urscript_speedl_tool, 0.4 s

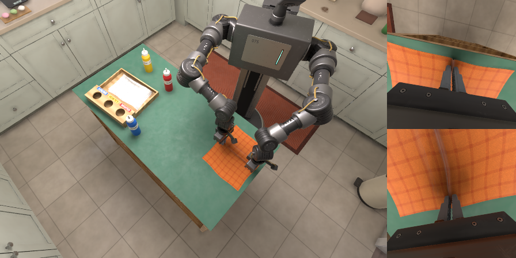R 173 1078 481, 9 99 -9, -70 0 -71, 6. L 313 1079 338, 0 100 0, -71 0 -71, 6. Base. Camera 1093, 1 89 46, 100 -1 0

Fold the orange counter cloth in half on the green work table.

speedl(in_tool([0.001, 0.001, -0.011, 0.00, 0.00, 0.00]), a=5) # right
rq_move(238) # right
speedl(in_tool([0.000, -0.001, -0.010, 0.00, 0.00, 0.00]), a=5) # left
rq_move(238) # left
set_base([0.000, 0.000, 0.000])
